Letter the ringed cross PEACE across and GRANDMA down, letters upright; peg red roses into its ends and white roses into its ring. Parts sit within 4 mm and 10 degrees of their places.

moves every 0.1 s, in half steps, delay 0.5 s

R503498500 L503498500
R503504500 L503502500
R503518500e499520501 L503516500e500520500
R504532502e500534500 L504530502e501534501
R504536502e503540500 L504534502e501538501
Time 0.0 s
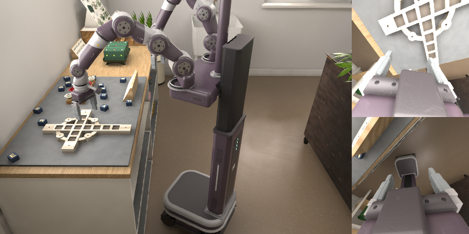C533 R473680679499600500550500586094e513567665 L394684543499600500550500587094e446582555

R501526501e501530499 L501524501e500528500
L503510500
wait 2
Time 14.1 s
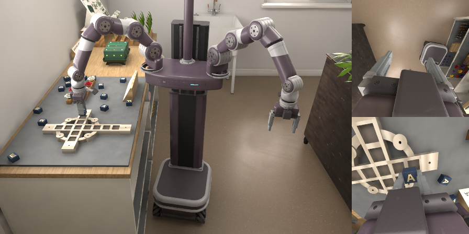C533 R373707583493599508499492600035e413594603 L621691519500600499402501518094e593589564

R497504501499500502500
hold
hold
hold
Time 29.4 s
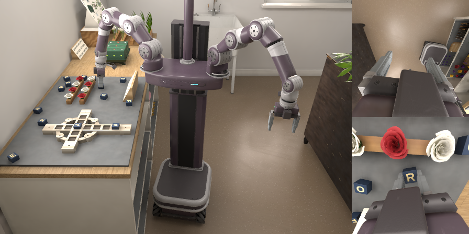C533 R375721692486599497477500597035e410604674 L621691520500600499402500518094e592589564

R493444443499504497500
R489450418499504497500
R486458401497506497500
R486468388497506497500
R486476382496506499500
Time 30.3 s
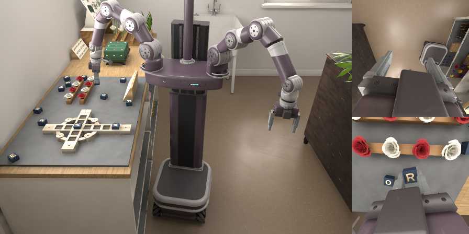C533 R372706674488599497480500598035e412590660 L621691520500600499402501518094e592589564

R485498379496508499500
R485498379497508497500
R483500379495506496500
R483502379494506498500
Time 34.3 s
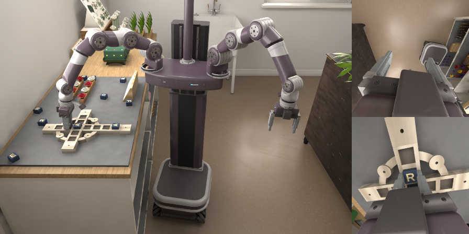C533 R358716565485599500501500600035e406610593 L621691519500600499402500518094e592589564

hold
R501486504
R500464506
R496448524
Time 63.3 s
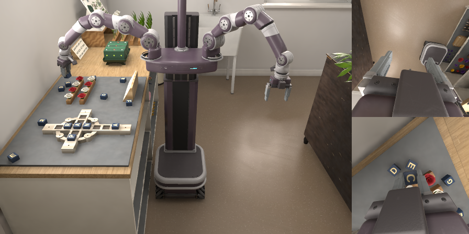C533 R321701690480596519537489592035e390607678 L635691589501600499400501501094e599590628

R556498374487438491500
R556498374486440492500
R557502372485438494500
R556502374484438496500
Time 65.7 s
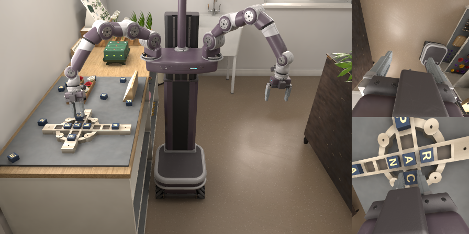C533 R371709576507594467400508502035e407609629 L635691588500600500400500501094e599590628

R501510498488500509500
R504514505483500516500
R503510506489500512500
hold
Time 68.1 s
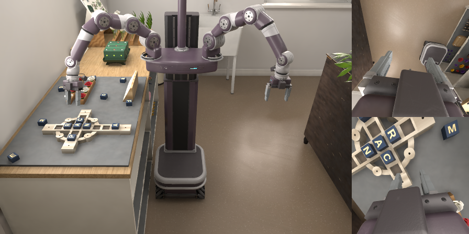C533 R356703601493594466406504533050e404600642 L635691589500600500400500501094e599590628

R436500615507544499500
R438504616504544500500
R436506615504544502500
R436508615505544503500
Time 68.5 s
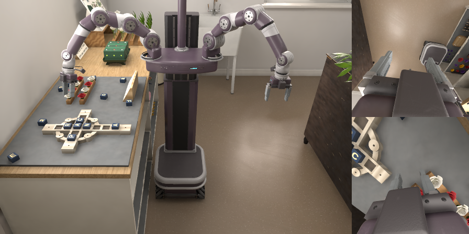C533 R343703626487596475421505561050e398599654 L635691588500600500400500501094e599590628

R437512614505544503500
R440518608503542504500
R445524598502536505500
R459532573502528505500
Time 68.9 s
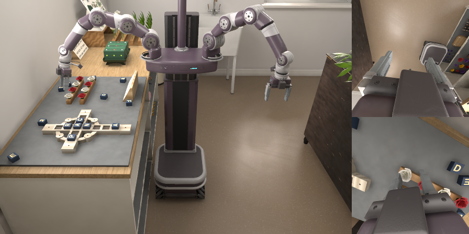C533 R329703650481597483444503583050e393602665 L635691589500600500400500501094e599590628

R473536547502518505500
R487528525501510503500
R495514509
hold
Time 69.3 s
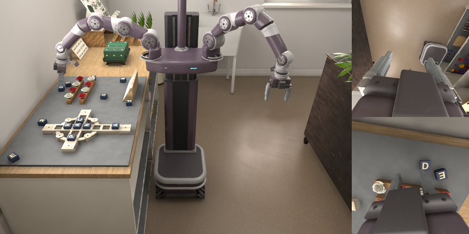C533 R316706673476597492472501596050e388611676 L635691589500600500400500501094e599590628

R503500499
hold
hold
R502512501
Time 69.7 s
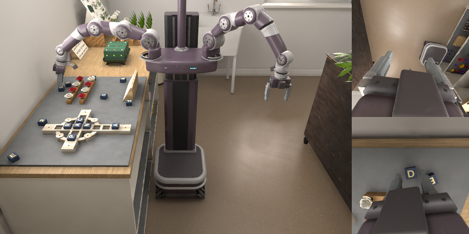C533 R311713682474596495483501599050e385621681 L635691589501600499400501501094e599590628

R501528498
R501534498
R500526500
R502516501
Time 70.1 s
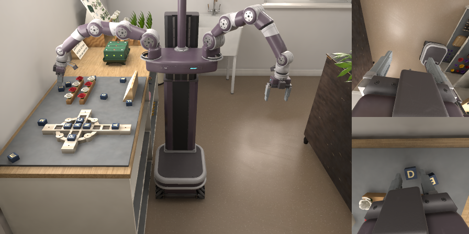C533 R311713682473596495483500599050e385622681 L635691589501600500400501501094e599590628

R502506501502500501460
R502500501502500501460
R502498501500500500460
R502498501500500500490
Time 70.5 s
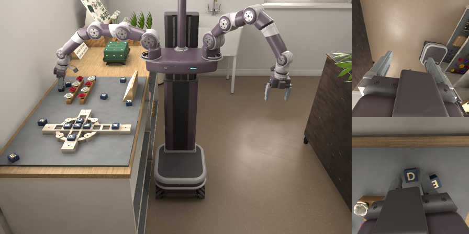C533 R311719681473596495483500599050e385626680 L635691589501600500400501501094e599590628

R502498501499500502490
R502496501499500502490
R502492501500500500500
R504472497
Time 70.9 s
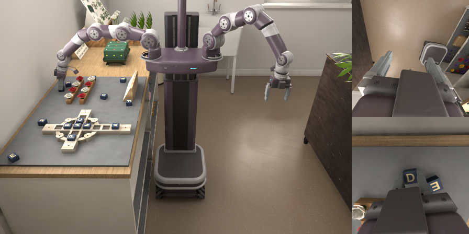C533 R311720681473596496483499599035e384628680 L635691589501600500400501501094e599590628

R508450493
R519432476
R534428457500502500500
R551436434502504501500
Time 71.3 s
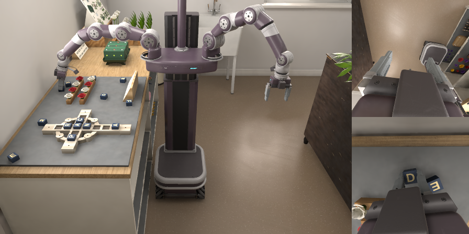C533 R311720681472596496483500599035e384627680 L635691589501600500400501501094e599590628

R563454416502504501500
R572470405503504499500
R574484401501504498500
R574494399500504500500
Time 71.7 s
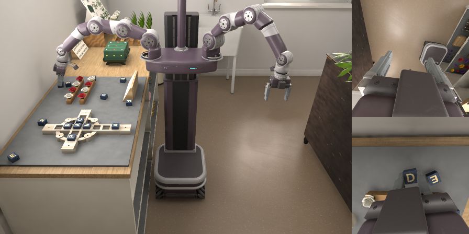C533 R313710678472596496483499599035e386618679 L635691589501600499400501501094e599590628

R574498399502504501500
R577498398502504501500
R577498398502506501500e536478433 Le500502500
R577500398
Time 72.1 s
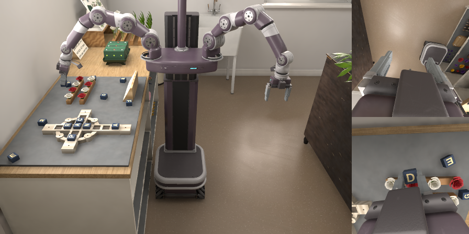C533 R326701660471596499487497599035e394601669 L635691589501600500400501501094e599590628

R574502399502504501500
R574500401501504503500
R575500402501504503500
R576500400500504500500
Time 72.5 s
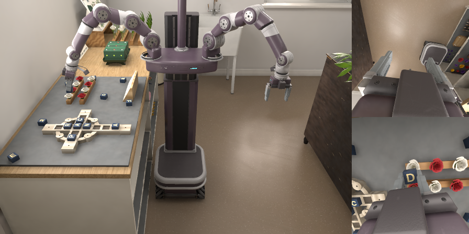C533 R342700638469595501490496599035e402595655 L635691589501600500400501501094e599590628

R574502399500506500500
R574504399501506503500
R572504400501504503500
R574506401502504501500
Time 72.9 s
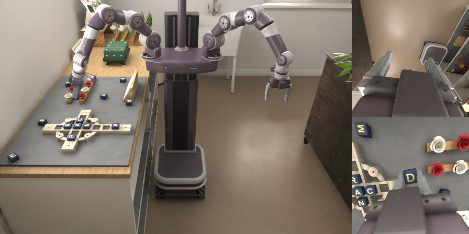C533 R357701616468595503493494600035e411592641 L635691588501600500400501501094e599590628

R571508402502504501500
R569512405499502502500
R564516414499502502500
R548522435499502502500
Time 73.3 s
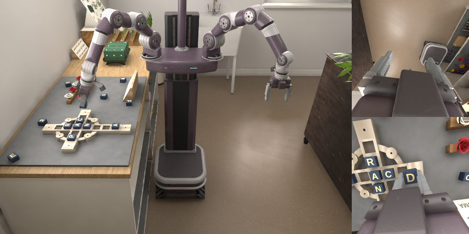C533 R373701594466594506498493600035e421595628 L635691588501600500400501501094e599590629

R533526456500502500500
R514520478
R503512495
hold
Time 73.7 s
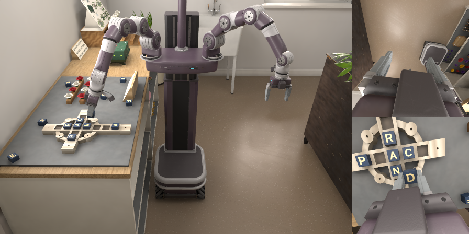C533 R388704573465593508500492600035e431601615 L635691588501600500400501501094e599590629

hold
hold
hold
R500510500499500502500
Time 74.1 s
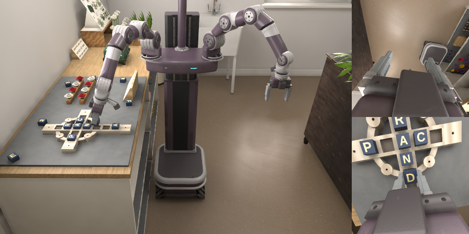C533 R394708565465593509502491600035e435609609 L635691588500600500400500501094e599590629

R501522498496500503500
R500522500
R500514500
R503508499
R504506497498500499500
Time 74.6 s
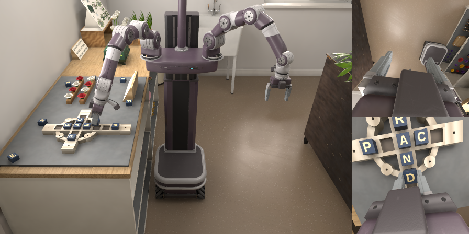C533 R394709565465593509502491600035e435610608 L635691588500600500400500501094e599590629

R501512503491500491500
R497516505483500484500
R497512505487500486500
hold
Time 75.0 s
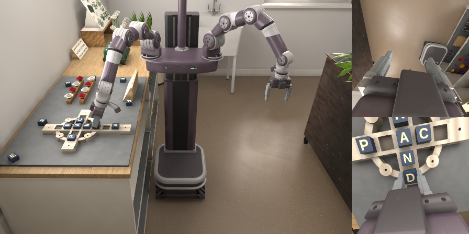C533 R395713564464593507502493600035e435613608 L635691588500600500400500501094e599590629

hold
R499500502
R499500502500500500515
hold
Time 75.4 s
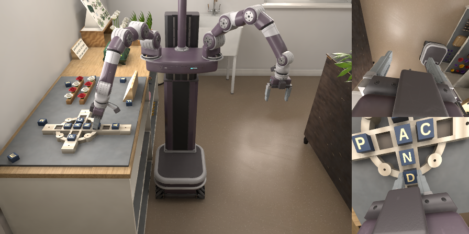C533 R395716564470595502501499600035e433613609 L635691588500600500400500501094e599590629

hold
hold
R499494502
R498480504
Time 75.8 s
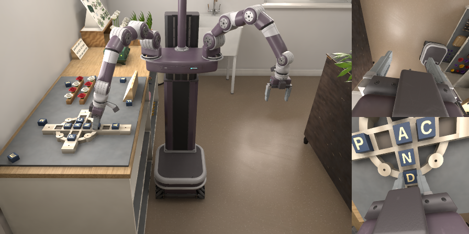C533 R395716564472596500501501600035e432612609 L635691588500600500400500501094e599590629

R494464511500502500500
R483462532500506500500
R471468555498512499500
R456476578499518497500
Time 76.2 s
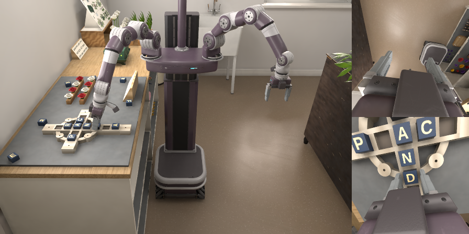C533 R395716564472596500501501600050e432612609 L635691588500600500400500501094e599590629

R444482595499522497500
R441488607502524496500
R440490608502526496500
R438492607501526498500
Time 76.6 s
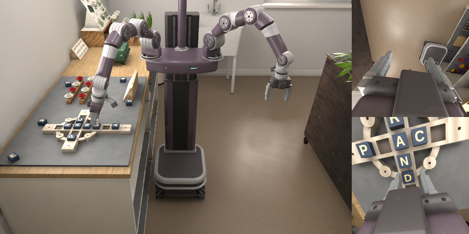C533 R392710568472596500504501600050e432607612 L635691588500600500400500501094e599590629

R437494609501526498500
R439494610501526498500
R438494607500526500500
R439498610502526501500
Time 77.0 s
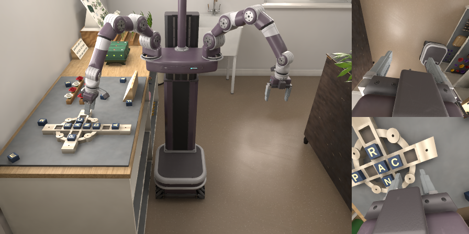C533 R381707589475597504520501598050e424600622 L635691589500600500400500501094e599590629

R436498611503526499500
R438498607503524499500
R437498609502524501500
R437498609502526501500
